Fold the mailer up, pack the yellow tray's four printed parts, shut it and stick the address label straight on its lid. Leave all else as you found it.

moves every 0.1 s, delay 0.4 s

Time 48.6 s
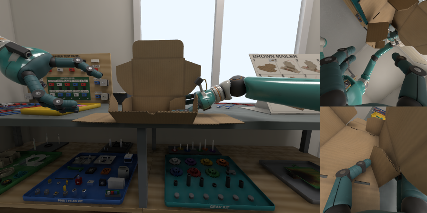C508 R512514362408537511497465594024t500486644i512531648m488523647e599499289 L453496319589542516520431570086t500552646i512450647m488449647e365448249 E502508

L468527496474494480500
L471529498476495482500e502521516
L478539508484496488500
L490543519492498493500
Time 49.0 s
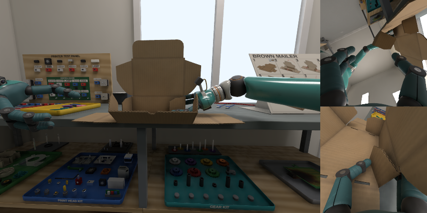C508 R512514362408537511497465594024t500486644i512531648m488523647e599499289 L440506317597521513497458591086t500552646i512450647m488449647e364452250 E502508

L510532522496499497500
L526513521
L530501517
L525494511500500501500
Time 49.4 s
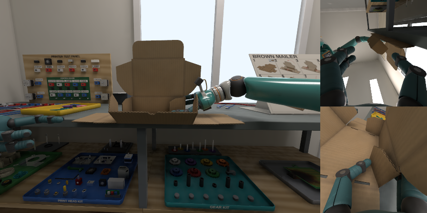C508 R512514362408537511497465594024t500486644i512531648m488523647e599499289 L428521318599503516484488598086t500552646i512449647m488449647e365462257 E502508

L514483506500500502500
L505473502501499505500
L505467501504499509500
L511466501506498513500
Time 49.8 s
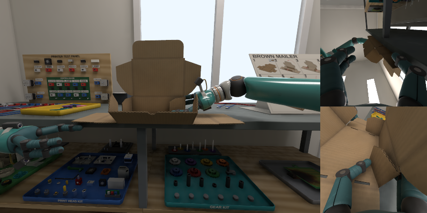C508 R512514362408537510497465594024t500486644i512531648m488523647e599499289 L438526326599501516484490598086t500552646i512449647m488449647e368472266 E502508

L519472501508496518500
L526481501508494522500
L528489501507492522500
L527494502505491521500
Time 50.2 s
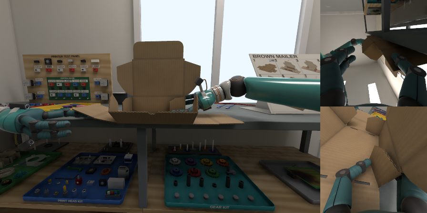C508 R512514362408537511497465594025t500486644i512532648m488524647e599499289 L442514327598510518484485597086t500552646i512449647m488449647e367464262 E502508

L521498502502492516500
L514499502500494510500t500500499
L510500502499496507500
L510501502499497507500
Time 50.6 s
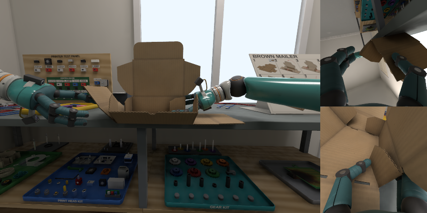C508 R512514362408537510497466594025t500486644i512532648m488524647e599499289 L452507328588537530481469593086t500552646i512449647m488449647e365453254 E502508

L511501502499496506500
L510501501499496506500e506491509
L510501501499496506500t500499501
L512501502497496507500
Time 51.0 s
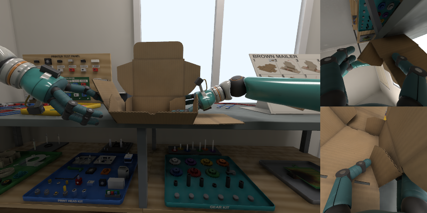C508 R512514362408537510497466594025t500486644i512532648m488524647e599499289 L458507328578549538478465591086t500552645i512449647m488449647e366450255 E502508

L515501503495496508500
L517500505495495508500
L518500506495495508500
L513500505496496505500t500498501m500501500
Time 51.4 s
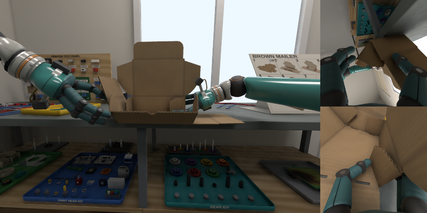C508 R512514362408537510497465594025t500486644i512532648m488524647e599499289 L462506329571556543475464590087t500553645i512449647m488449647e368447258 E502508

R501512499500499498500 L507500503499499502500
hold
Lm500502500
Ri500504500 Lt500499500
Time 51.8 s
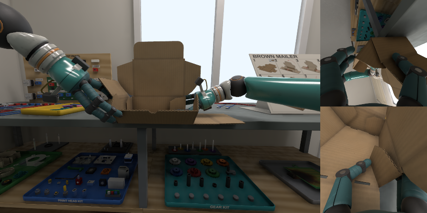C508 R513514362408537511497465594025t500486644i512532648m488524647e599499289 L468506330561566544471467590087t500553645i512449647m488448646e373443266 E502508

Ri500507500
Ri500510500
Rt500496502i500508500m500493499
Ri500501500
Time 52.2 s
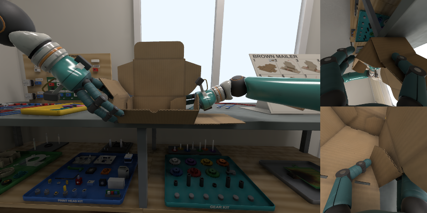C508 R513514362408537510497465594025t500486644i512532648m488524647e599499289 L468506330560566545470467589086t500552646i512449647m488448646e373443267 E502508

Ri500496500 Lm500502500
Lm500503501
hold
hold
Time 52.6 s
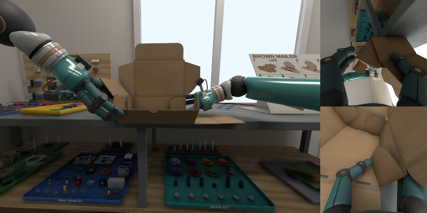C508 R513514362408537510496465594030t500487643i512542648m488526647e599499289 L468506330560566545470467589086t500552646i512449647m488448646e374443267 E502508

hold
Ri500510500
Ri500516499 Lm500502500
Ri500521498
Ri500507499
Ri500496500
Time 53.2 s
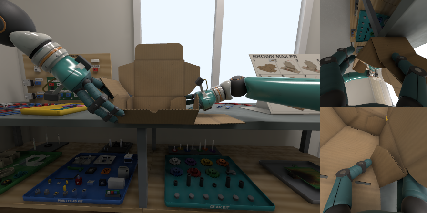C508 R513514362408537510496465594028t500487643i512538648m488526648e599499289 L468506330560566545470467590086t500552646i512449647m488449647e374442267 E502508

Ri500490501
hold
hold
hold
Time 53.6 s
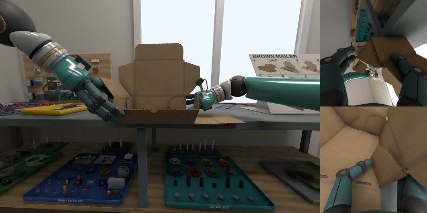C508 R513514362408537510496465594037t500487643i512555647m488526648e599499289 L468506330560566545470467590086t500552646i512449647m488449647e374442267 E502508

Ri500492499
Ri500492499 Lm500501499
hold
hold
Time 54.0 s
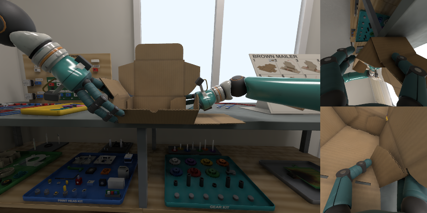C508 R513514362408537510496465594032t500487643i512546648m488526648e599499289 L468506330560566545470467590086t500552646i512449647m488449647e374442267 E502508

hold
Ri500499500 Lt500500501
Ri500498500 Lt500500501
Lt500500501m500502501
Lt500500499
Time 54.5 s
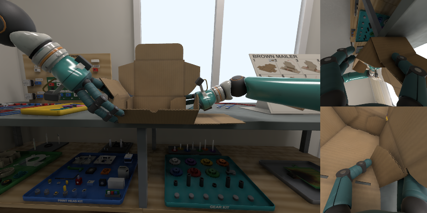C508 R513514362408537510496465594028t500487643i512539647m488526648e599499289 L468506330560566545470467589086t500552645i512449647m488449646e374442267 E502508

hold
hold
L493503499502505496500
L484504497505508492500m500501500
L481504497505507492500t500500501
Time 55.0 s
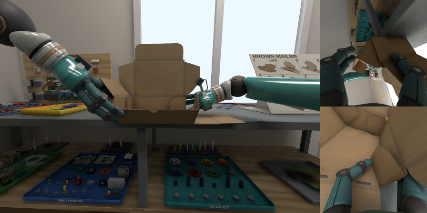C508 R513514362408537510496465594028t500487643i512538647m488526648e599499289 L468506330560566545470467589086t500552646i512449647m488449647e374443267 E502508

L485502499504505494500m500499500
L489501500503505495500t500499501
L490501501502505494500
L492500501502504495500
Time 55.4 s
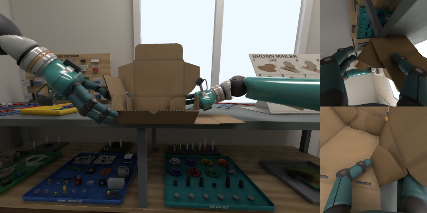C508 R513514362408537510496465594028t500487644i512538647m488526648e599499289 L464507329568560543474465590086t500552645i512449647m488450647e371444263 E502508

L496500501
L502501500500500501500
L507502500498498504500
L510500501498496505500
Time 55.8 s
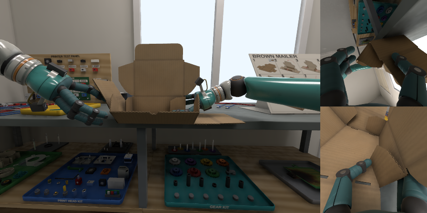C508 R513514362408537510496465594028t500487644i512538647m488526648e599499289 L459507329576552540477464590085t500552646i512449647m488449647e367448257 E502508

L511500501498496506500
L511500501497496506500t500501500
L513499504496495507500
L518498506494494508500
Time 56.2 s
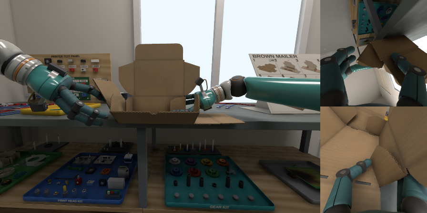C508 R513514362408537510496465594028t500487644i512538647m488526648e599499289 L461507329574554541477464590085t500552646i512449647m488449647e367448257 E502508

L516498506495494506500
L508499504498497503500t500500499
hold
hold
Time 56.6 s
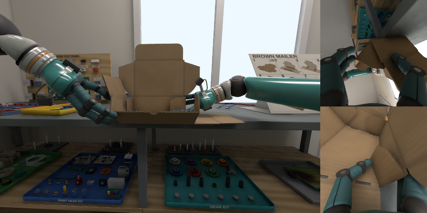C508 R513514362408537510496465594028t500487644i512538647m488526648e599499289 L466507329565563543474465590086t500552646i512449647m488449647e371443263 E502508

hold
L503496507501496503500m500502500
R500513500 L505491513502493506500
L507487515505493506500
L507485514509494506500m500503500
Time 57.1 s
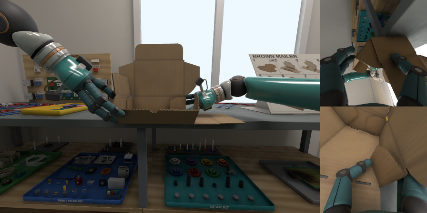C508 R513514362408537510496465594028t500487644i512538647m488526648e599499289 L469506330561567543472467590086t500552645i512449647m488448647e374441268 E502508

L508484513513496506500t500501501m500504500
L510484512515500505500m500505500
L514489509511509505500m500506500
L517495506506517506500t500499500m500504500
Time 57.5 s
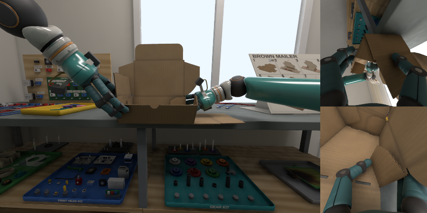C508 R513514362408537510496465594028t500487644i512538647m488526648e599499289 L470503334553569550467462586087t500552645i512449647m488447646e377440272 E502508

L518500507497517507500t500495500i500504500m500504501
L517503509490513509500t500493500i500507500m500504501
L515504510484508510500m500504501
L511506510480503510500
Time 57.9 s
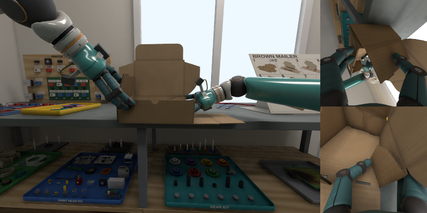C508 R513514362408537510496465594028t500487643i512538647m488526648e599499289 L474497338548563561473445579089t500553646i512447647m488447646e380439276 E502508

L509507510479501509500i500506501
L507508509478499508500e530498523
L504509508478498508500t500498500i500506501m500504500e531501523
L501509507478498508500t500500501i500504500m500503500e529504521
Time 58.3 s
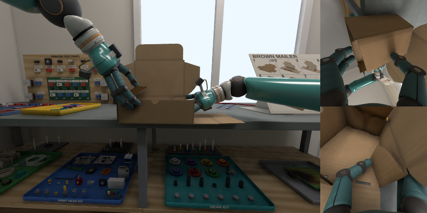C508 R513514362408537510496465594028t500487643i512538647m488526648e599499289 L480498340550576542496454589084t500548645i512446646m488448646e389433282 E502508

L498510505478497507500t500502500i500503500m500502500
L495510504480497505500t500503500i500501500
L492510500491503504500t500503499m500501500
L490510496504511503500t500503500
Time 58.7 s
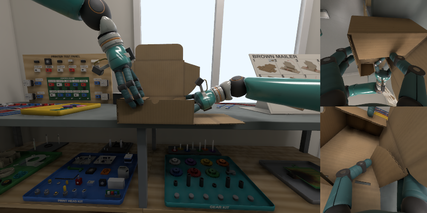C508 R513514362408537510496465594028t500487644i512538647m488526648e599499289 L482501343539591515499483599081t500546646i512448647m488448647e401431291 E502508

L488510493510517503500
L487509491512519503500m500503500
L488508490511520504500t500501500m500501500
L489507490510520505500
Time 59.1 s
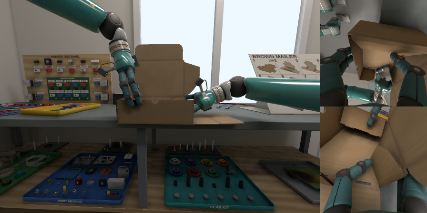C508 R513514362408537510496465594028t500487644i512538647m488526648e598499289 L480504343531595494499507600084t500549645i512449647m488447646e409434297 E502508

L490506493510520506500t500499500
L491506497510520506500t500497500
L491506500510520507500e498497497
L492506502510520508500t500495500e500496498
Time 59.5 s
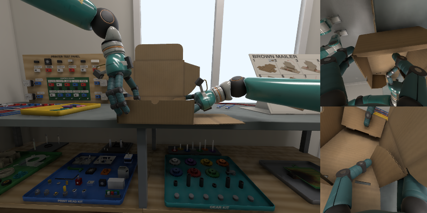C508 R513515362408537510496465594028t500487643i512538647m488526648e599499289 L476507339526597502527490596087t500553645i512449647m488449646e403434294 E502508

L493505505511518509500t500494501e502495499
L493504507511517510500t500494501e504495500
L493503508512517511500t500494501
L493504509512517512500
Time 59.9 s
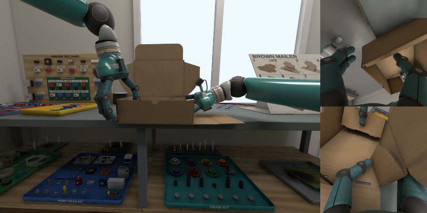C508 R513514362408537510496465594028t500487643i512538647m488526648e599499289 L472509337519598511556480581089t500556645i512449647m488449646e401433292 E502508

L494503511512515513500t500495500
L495501513512514514500
L496500515513514514500
L496500516513514514500
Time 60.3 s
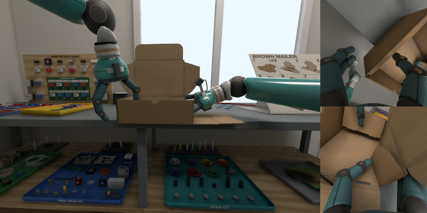C508 R513514362408537510496465594028t500487643i512538647m488526648e599499289 L469510340509597525578478558087t500553645i512449647m488449646e401431292 E502508

L497500516512514514500t500498500
L497500516512515514500t500499501e511495503
L498500517513515514500
L499499518512514514500
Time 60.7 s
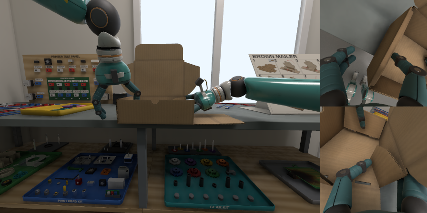C508 R513514362408537510496465594028t500487643i512538647m488526648e599499289 L466510345497591542593487535084t500550645i512449647m488449646e405429293 E502508

L500499519511514514500t500498500
L500499519511514514500t500498500
L500499517509512513500
L500499514507509511500
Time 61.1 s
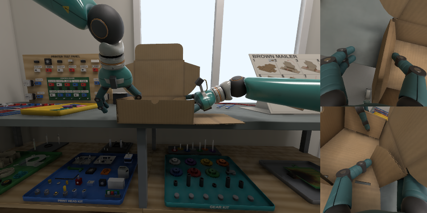C508 R513514362408537510496465594028t500487643i512538647m488526648e599499289 L465509352491580559599503512085t500552646i512449647m488449646e409428294 E502508

L500499509504505506500
Le499505502
L499501502
hold
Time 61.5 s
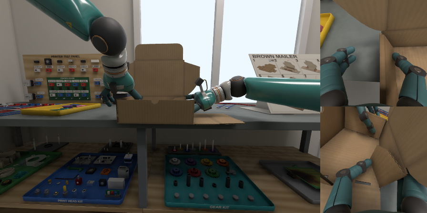C508 R513514362408537510496465594028t500487643i512538647m488526648e599499289 L465508360489567573597523493086t500552646i512449647m488449646e413428296 E502508

Lt500499500i500506500m500506500
Li500521500m500520501
Li500519501m500518502
Lt500499500i500523497m500523497
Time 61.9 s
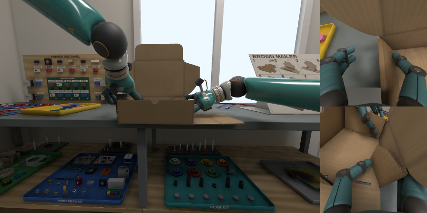C508 R513515362408537510496465594028t500487643i512538647m488526648e599499289 L466507362489564576595529490086t500552646i512449647m488449646e413430297 E502508

Lt500497500i500523495m500523495
Lt500477500i500522494m500522494
Lt500476502i500521492m500521492
Lt500469497i500520490m500520490
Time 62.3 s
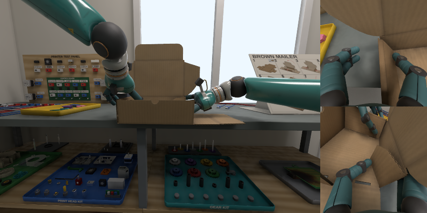C508 R513515362408537510496465594028t500487643i512538647m488526648e599499289 L465507362489564576595528490073t500553646i512464647m488463647e413430297 E502508

Lt500466493i500519489m500519489
Lt500463489i500518488m500518488
R502513500 Lt500464487i500517487m500517487
Lt500465486m500516486
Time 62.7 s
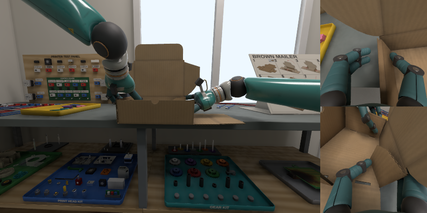C508 R513515362408537510496465594028t500487644i512538647m488526648e599499289 L466507362489564576595528490039t500544647i512489641m488488641e413430297 E502508

Lt500469486m500515485
Li500505500m500504500
Lt500471488i500483507m500481511
Lt500473491i500480509
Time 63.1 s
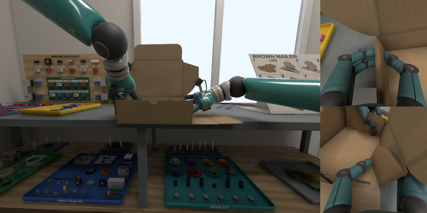C508 R512515361408537510496465594028t500488643i512538647m488526648e598499289 L466508362489564576595528490007t500527645i512501634m488506631e413430297 E502508

Lt500477492i500479508m500480510
Li500479505m500478507
Li500484501m500481504
Lm500484501
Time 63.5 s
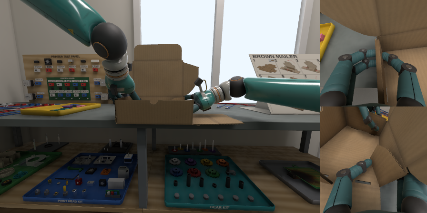C508 R512515361408537509496465594028t500487644i512538647m488526648e598499289 L466508362490565576595528489006t500524645i512498636m488503633e413430297 E502508

Li500496498m500492499
Li500499499
Lm500499500
hold
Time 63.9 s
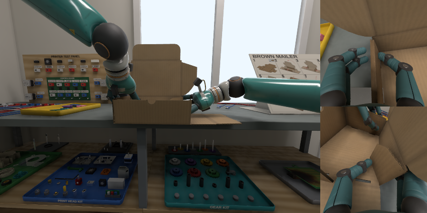C508 R511515361407537509496465594027t500488643i512538647m488526648e598500289 L467508361490565576595528489025t500517644i512473644m488477645e414430297 E502508

hold
L496499503504497495500
L496500503506496489500
R506514500 L496501503507496486500
L497501503507496487500
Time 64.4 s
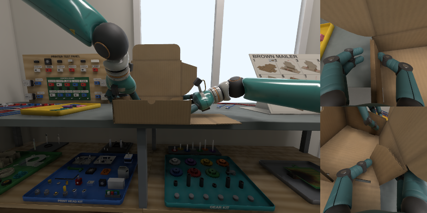C508 R511515361407537509496465594027t500488643i512538647m488526648e598500289 L467508361490565576595528489030t500517644i512469642m488469644e414430297 E502508

L497505503505496492500
L497508503502496497500
L498511502e505504504
L497514502500498500500
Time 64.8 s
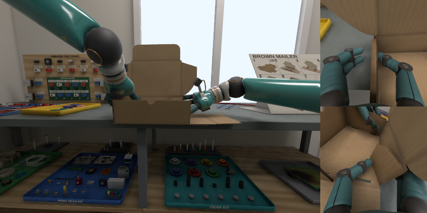C508 R511515361407537510496465594027t500488643i512538647m488526648e598500289 L467509362496560580599513495029t500515643i512469642m488469644e410433297 E502508

L497514501
L497514501
L497514501
hold
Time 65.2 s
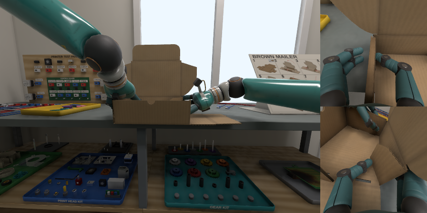C508 R511515362407536510496465594027t500489643i512538647m488526648e598500289 L468511362497557582600508498024t500510641i512469642m488469644e410437299 E502508

hold
hold
L495511502
L496512502
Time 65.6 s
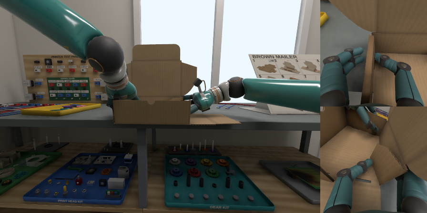C508 R511515362407537510496465594026t500489643i512538647m488526648e598500289 L469512362497559581600508498021t500507640i512469642m488469644e410437299 E502508

R506514501 L496513501
L496513501
L496511502
hold
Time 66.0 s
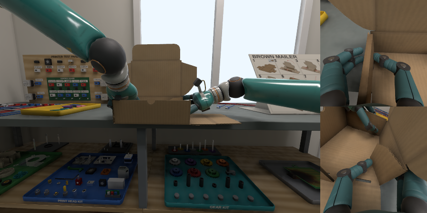C508 R511515362407536510496465594026t500489643i512538647m488526648e598500289 L469513362495559581600509499020t500506639i512469642m488469644e412437300 E502508

hold
L496511501
L497513501
L498514502
L499515501
hold
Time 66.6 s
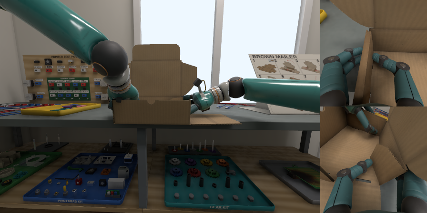C508 R511515362407536510496465594026t500489643i512538647m488526648e598500289 L470514362495559581600509500018t500504638i512469642m488469644e413438301 E502508

Lm500501500
Lm500503500
hold
Lm500504500
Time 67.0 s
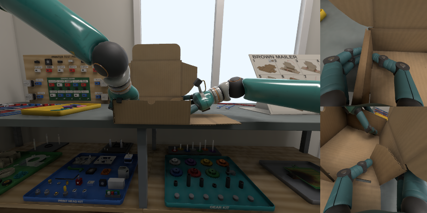C508 R511515362407537510496465594026t500489643i512538647m488526648e598500289 L470514362495559580600509499018t500504638i512469642m488469644e413439301 E502508

Lm500505500
hold
L499516502
L500516502
L501517501
L502518501
Lm500502500
Lm500503500
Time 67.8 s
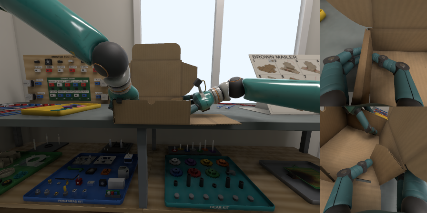C508 R511515362408537510496465594026t500489643i512538647m488526648e598500289 L470514363495559580600510499018t500504638i512469642m488469644e413439301 E502508

Lm500505499
Lm500507499
Lm500509499
Lm500511500
hold
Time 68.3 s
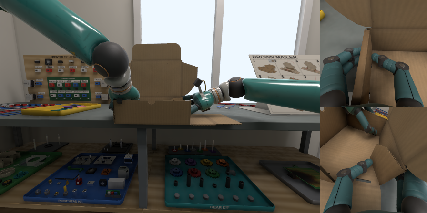C508 R511515362408537510496465594026t500489643i512538647m488526648e598500289 L470514363496559580600509498018t500503638i512469642m488467644e413439301 E502508

L502518501
L503518501
R506515501 L504518501
L505519501
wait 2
Lm500503499
Lm500505499
Lm500507499
Lm500510499
Lm500513499
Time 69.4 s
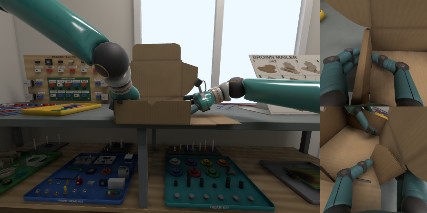C508 R512515362408537510496465593026t500489643i512538647m488526648e598500289 L471514363496559581599510498017t500503638i512469642m488468644e414439302 E502508

L505518501m500515499
hold
L507518501
L508519501
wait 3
L503510501501499499500
